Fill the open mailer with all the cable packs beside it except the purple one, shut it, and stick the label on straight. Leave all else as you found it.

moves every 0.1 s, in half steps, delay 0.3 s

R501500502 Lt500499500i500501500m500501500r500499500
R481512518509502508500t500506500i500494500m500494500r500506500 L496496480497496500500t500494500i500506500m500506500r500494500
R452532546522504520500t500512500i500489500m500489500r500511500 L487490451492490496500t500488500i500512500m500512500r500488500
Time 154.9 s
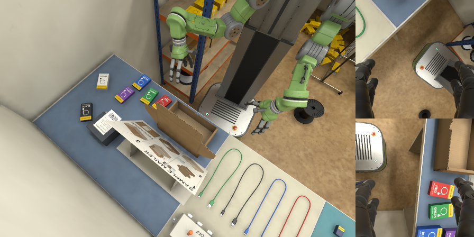C566 R513700399511593465450474417126t518426647i518574647m482574647r482426647e572672448 L600713342477597511487485598126t518574647i518426647m482426647r482574647e655664399

R433542564532504528500i500489500m500489500r500511500 L482484429489486496500t500488500i500512500m500512500r500488500
R426538570536502530500t500509499i500489499m500489499r500511499 L483476420487484497500t500491500i500511500m500511500r500489500
R424530577540502532500t500506500i500489500m500489500r500511500 L483466418487480500500t500494500i500511500m500511500r500489500
R423522583541500533500t500505500i500489500m500489500r500511500 L482456416485476504500t500495500i500511500m500511500r500489500
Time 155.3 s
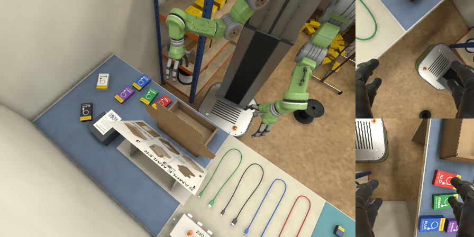C566 R506705406501597475451479416115t518435647i518566647m482566647r482434647e572673448 L598712335478597507483489598115t518565647i518435647m482435647r482565647e653664396

R421510587542496535500t500506500i500488500m500488500r500512500 L486444415484472509500t500495500i500511500m500511500r500489500
R421498590547494537500t500507500i500496500m500496500r500504500 L493434414483470511500t500494500i500511500m500511500r500489500
R420486588551490536500t500508500i500496500m500496500r500504500 L502424415483468514500t500493500i500511500m500511500r500489500
R417476585554486536500t500508500i500497500m500497500r500503500e496504498 L514420417480470514500t500492500i500511500m500511500r500489500e493492467
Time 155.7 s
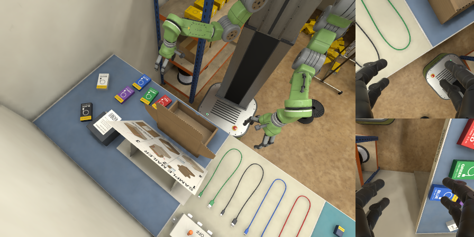C566 R486712426476597506455495411091t518444647i518551647m482551647r482449647e570676447 L593702314476597492464498593091t518556647i518449647m482449647r482551647e646662383

R414462575558478535500t500503500i500487499m500487499r500513499 L527416423478472514500t500491500i500512500m500512500r500488500
R415450564561472532500t500498500i500498500m500498500r500502500 L536416431478472514500t500491500i500512500m500512500r500488500
R416440547563464528500t500499500i500499500m500499500r500501500 L541414440479472515500t500491500i500512500m500512500r500488500
R418438527565456524500t500502500i500505500m500505500r500495500 L541416452481472518500t500490500i500512500m500512500r500488500
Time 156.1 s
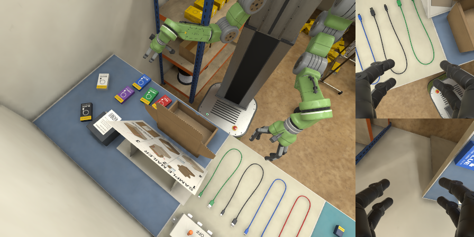C566 R470708443454582534462516409079t518452647i518547647m482547647r482453647e569677447 L594688297470593476447505584072t518548647i518460647m482460647r482540647e644659377

R419438503566450520500 L541420465484474521500t500488500i500513500m500513500r500487500
R421440483565446516500 L539424475485476523500t500488500i500512500m500512500r500488500
R426436465568444516500 L537428482487476522500t500487500i500506500m500506500r500494500
R433434454569444517500 L535432489487478522500t500487500i500504500m500504500r500496500
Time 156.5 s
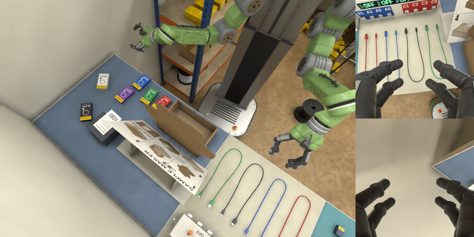C566 R448693451426548548485557419076t518453647i518545646m482545646r482455646e566678446 L604667283465582455428507569043t518535647i518476647m482476647r482524647e646656374

R442428444572448523500 L527450495490484516500t500496499i500506498m500506498r500494498
R453420435573452528500 L514476498t500489495i500519492m500519492r500481492
R467416426572454533500 Lt500496500i500501500m500501500r500499500
R480412420572458539500 Lt500491498i500508497m500508497r500492497
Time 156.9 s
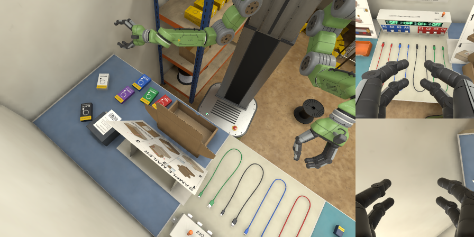C566 R433678441406517531502590456076t518454647i518546646m482546646r482454646e564679445 L611653280461572443417500556021t518520647i518483647m482483647r482517647e649655375

R497424409573458540500 Lt500504503i500490504m500491504r500509504
R509438399572456536500 Lt500500501i500498501m500498501r500502501
R518472391572454526500 Lt500502502i500492503m500492503r500508503
R522506390572454518500 Li500496501m500496501r500504501
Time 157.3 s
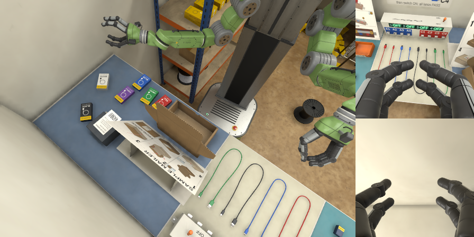C566 R427660423402483500483598508076t518454647i518546646m482546646r482454646e562681445 L611653279461572442417500556006t518514645i518492644m482492644r482508644e649655375

R527540402573458506500
R527570417574462495500
R529590439572464486500e498476501
R533602459570468481500e497484500 Le499508496
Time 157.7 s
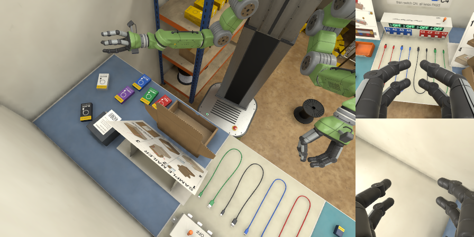C566 R432661398410482459462579548076t518454647i518546646m482546646r482454646e562679445 L611653280462572442417500556015t518516647i518485646m482485647r482515647e649655375

R536604478567472480500
R542598491565472482500
R548586499562468484500
R555574503558464488500
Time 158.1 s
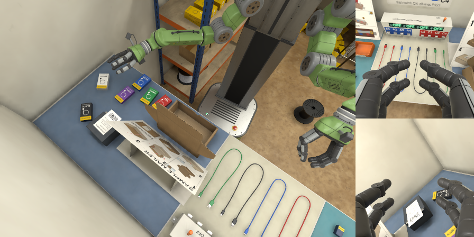C566 R438680388421514441457556571076t518454647i518546646m482546646r482454646e562676445 L611653280461572442417500556015t518516647i518484646m482484647r482516647e649655375

R562562505552460490500
R565548506546456493500
R566538507543454495500
R567528509537452498500
